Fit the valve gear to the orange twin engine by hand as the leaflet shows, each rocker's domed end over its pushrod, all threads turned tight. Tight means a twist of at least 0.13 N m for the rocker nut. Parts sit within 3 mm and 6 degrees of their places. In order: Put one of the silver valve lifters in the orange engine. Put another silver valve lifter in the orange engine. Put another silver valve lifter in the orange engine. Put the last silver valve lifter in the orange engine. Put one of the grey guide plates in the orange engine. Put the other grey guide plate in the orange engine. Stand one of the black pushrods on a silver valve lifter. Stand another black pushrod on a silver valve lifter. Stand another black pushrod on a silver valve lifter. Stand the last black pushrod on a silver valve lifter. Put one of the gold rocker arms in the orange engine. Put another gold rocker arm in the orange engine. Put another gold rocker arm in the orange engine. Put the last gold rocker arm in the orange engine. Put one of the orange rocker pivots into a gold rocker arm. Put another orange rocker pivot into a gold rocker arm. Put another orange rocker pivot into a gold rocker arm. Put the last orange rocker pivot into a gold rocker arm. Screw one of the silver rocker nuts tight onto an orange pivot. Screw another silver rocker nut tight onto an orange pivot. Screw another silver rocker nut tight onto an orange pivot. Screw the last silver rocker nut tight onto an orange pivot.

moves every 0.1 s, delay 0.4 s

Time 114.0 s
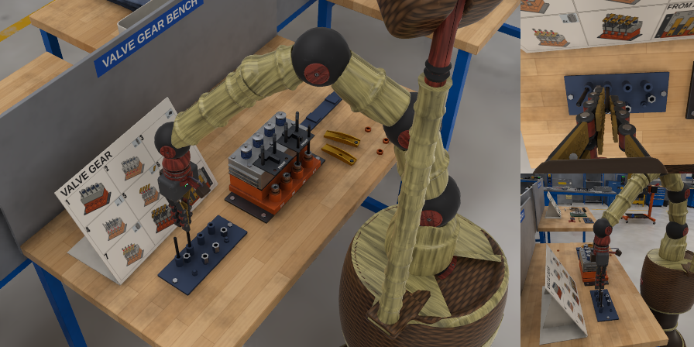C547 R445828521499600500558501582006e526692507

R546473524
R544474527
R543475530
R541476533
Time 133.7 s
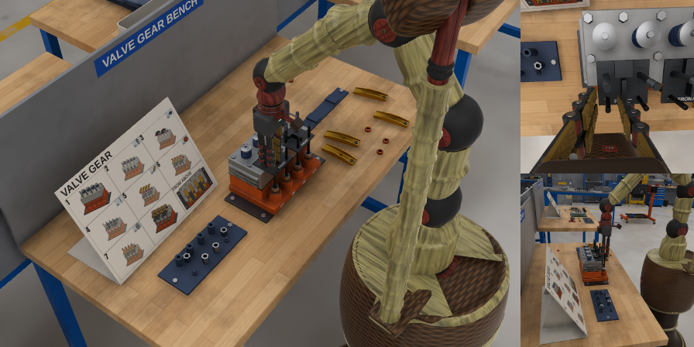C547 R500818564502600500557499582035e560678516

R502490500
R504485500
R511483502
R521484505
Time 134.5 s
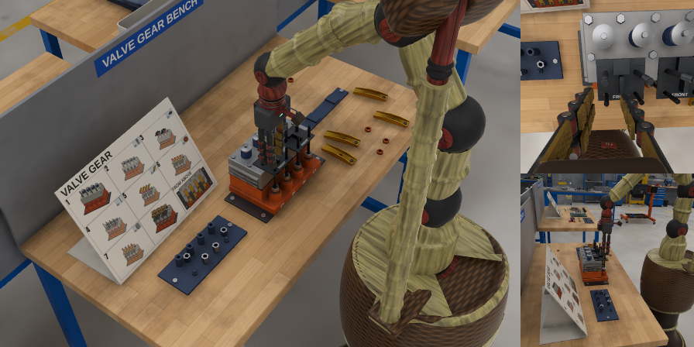C547 R501813565502600500557499582039e564676514

R545513530
R542520533
R536526535501501499500
R531530535501502500500
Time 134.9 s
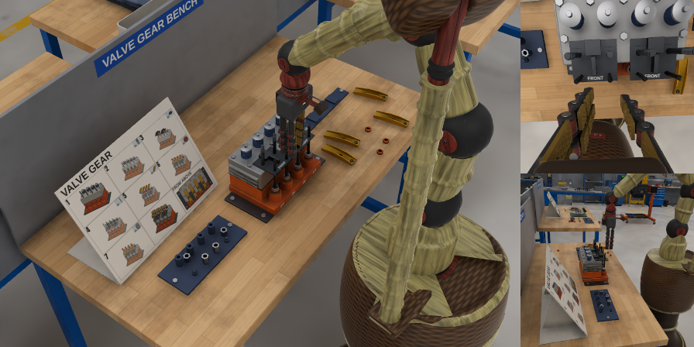C547 R516809570501600500558500582039e572674511

R527534535501502500500
R525536535
R523538535501502499500
R521538535
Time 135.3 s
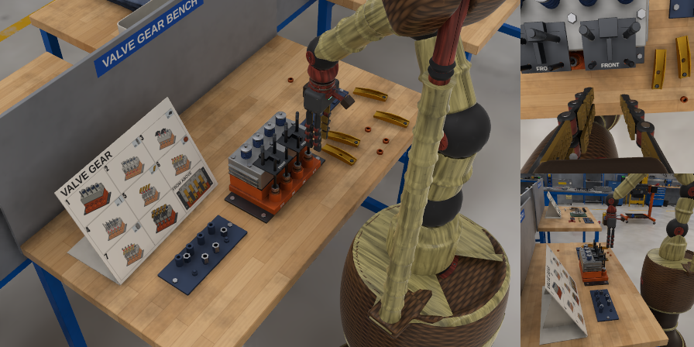C547 R532817583500600499559500581039e573676518

R520538533501501500500
R518535529
R514530522
R509523514
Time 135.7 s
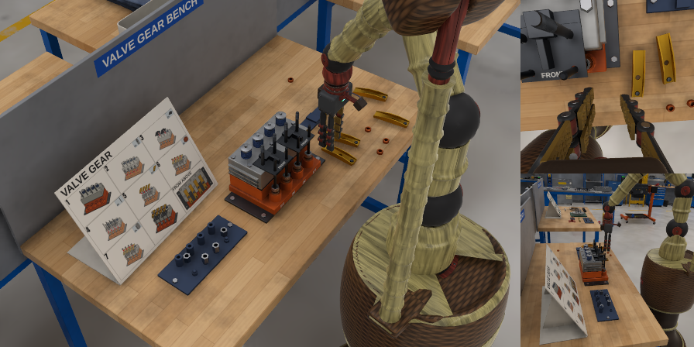C547 R542831598500600499561501579039e570683535

R504514507
R502506502
R501501500
hold
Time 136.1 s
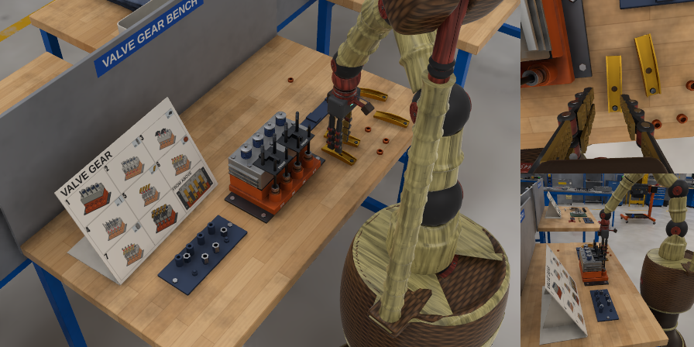C547 R549845610500600499562501578039e569692550

hold
hold
hold
R499499498
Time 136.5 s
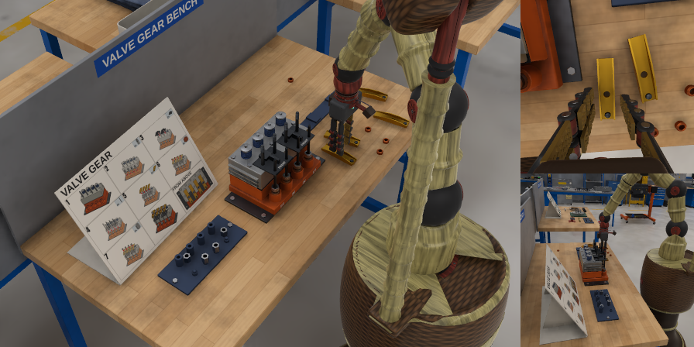C547 R550849612500600500562501578039e569695554

hold
R499499498
hold
hold
R500499498
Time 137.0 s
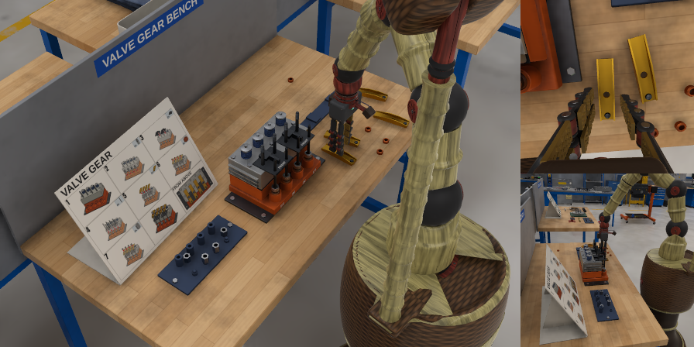C547 R550850612500600500562500578039e569695554

R500503499
R499508499
R499512499
R500514499
R500512499
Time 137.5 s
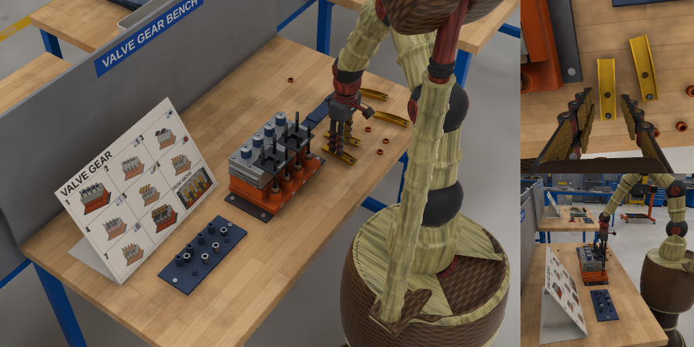C547 R549850612500600500562500578039e569695554

R500509500
R500504499
hold
hold
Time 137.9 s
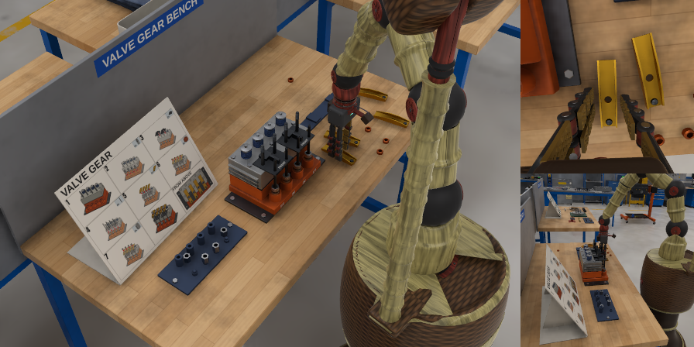C547 R549856612500600499562500578039e568698557

R500498499500500500479
hold
hold
hold
hold
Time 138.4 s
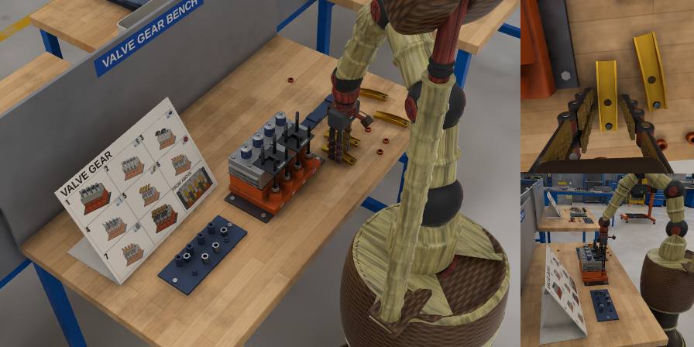C547 R549858612500600500562500578039e567699558

hold
hold
hold
hold
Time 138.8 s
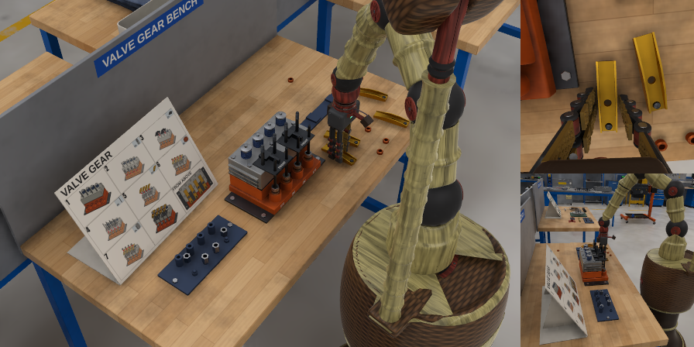C547 R549858612500600499562500578030e567699558

R500496498
R500493497
R500484492
R501475485
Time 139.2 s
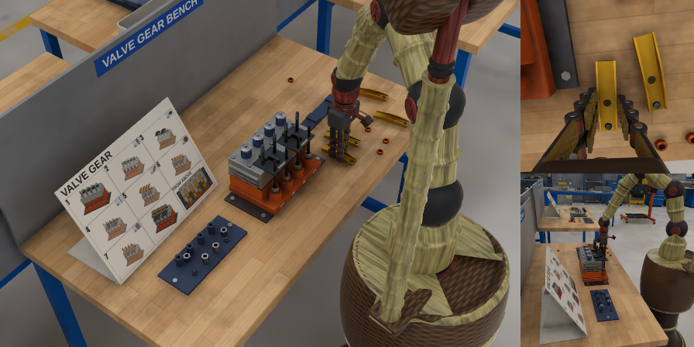C547 R549858612500600500562500578027e567699558

R501463477
R500456471
R498450468500499500500
R496449467
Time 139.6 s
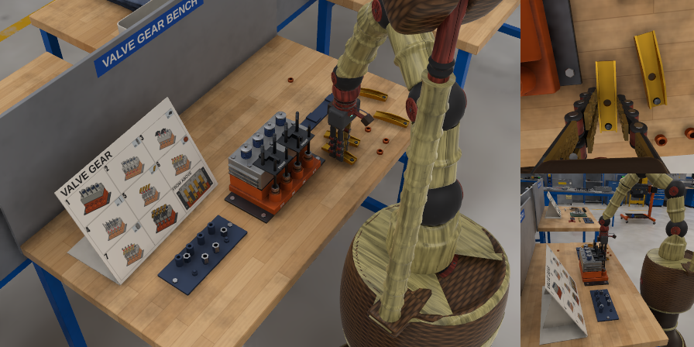C547 R549854610500600500562500578026e567698556

R493449467499499499500
R489449468
R484450469498499500500
R478451471
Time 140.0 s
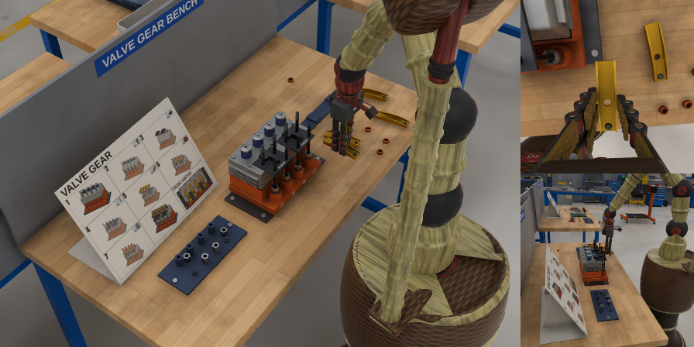C547 R549837599500600501561500579026e571686540

R468457475499498500500
R459463479
R450471484
R446478487499499501500
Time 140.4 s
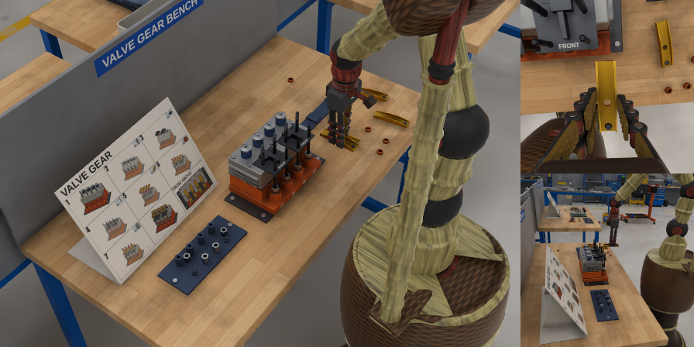C547 R544817586500600500560500580026e576676520

R443485487
R443490486499498501500
R444495486
R446499487
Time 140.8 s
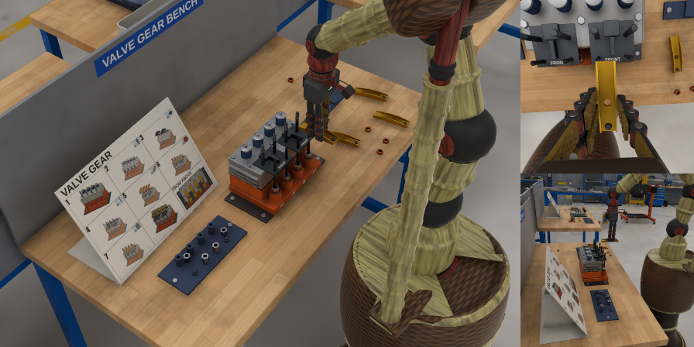C547 R528804578502600500559499581026e578673509

R455501489
R465502491
R480501495
R490500497
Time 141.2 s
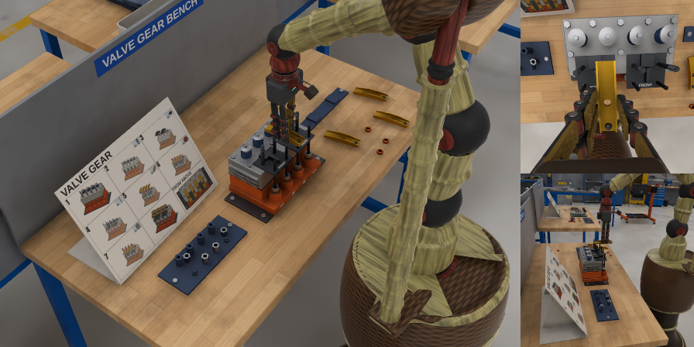C547 R505801573502600500558499582026e570674512

hold
hold
hold
hold
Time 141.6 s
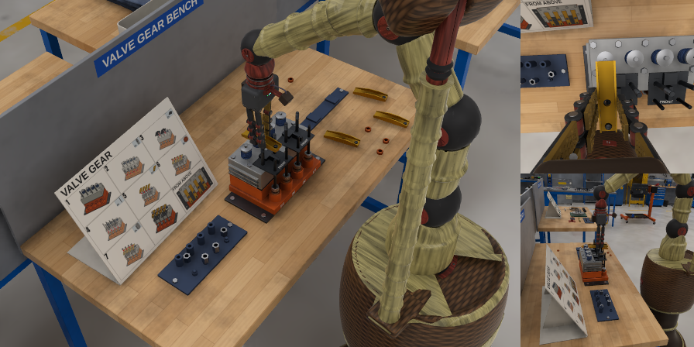C547 R493802569502600500558499582026e562676515

hold
R502498501
hold
R502498501
hold
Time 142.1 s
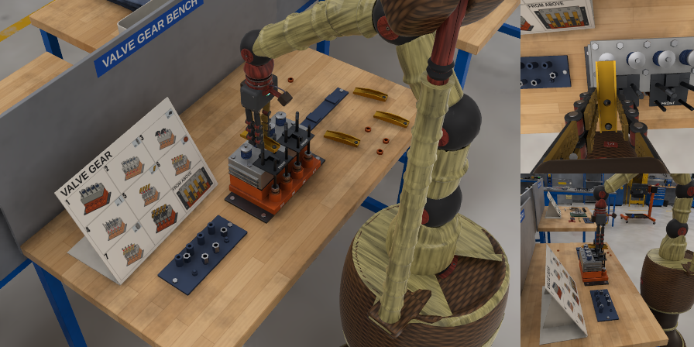C547 R492802569501600500558500582026e562676515

hold
R502499500
R502501500
R502503500
R502504501
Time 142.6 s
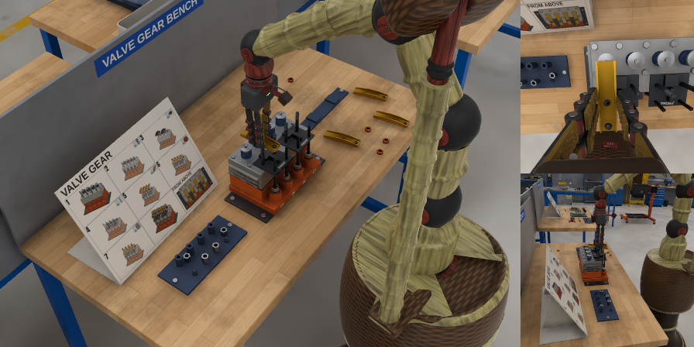C547 R492802569501600500558500582026e562676515

R502504501
R502504500
R501504499
R501504499
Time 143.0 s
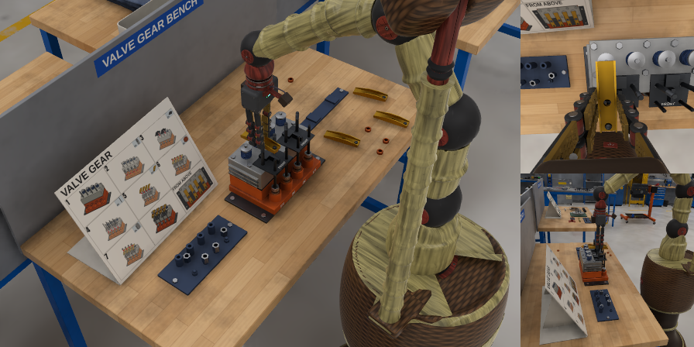C547 R492804569501600500558500582026e561676516

R501503500
R502503500
R502503500
R502504500
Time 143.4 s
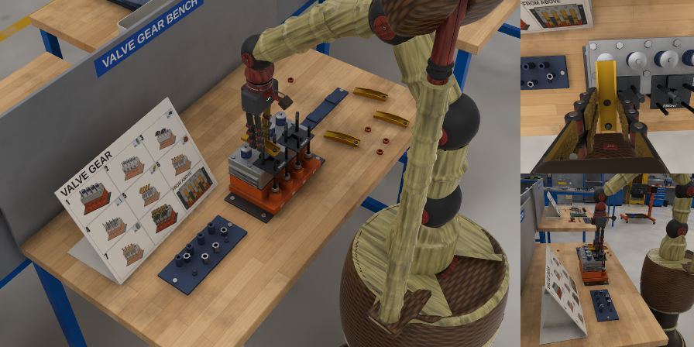C547 R492806570501600500558500582026e561677516

R501504500
R501504500
R501504500
R502504500
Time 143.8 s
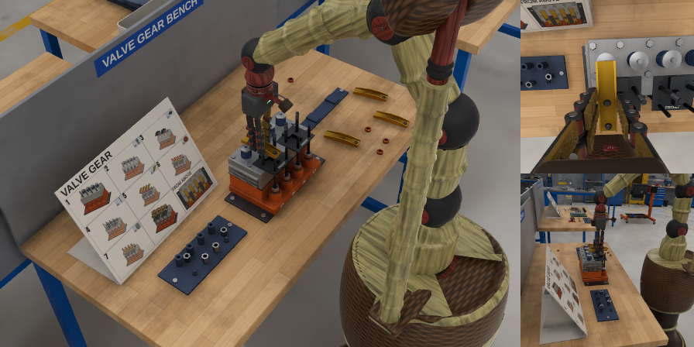C547 R492808569501600500558500582026e560677517

R502504500
R502503500
hold
hold
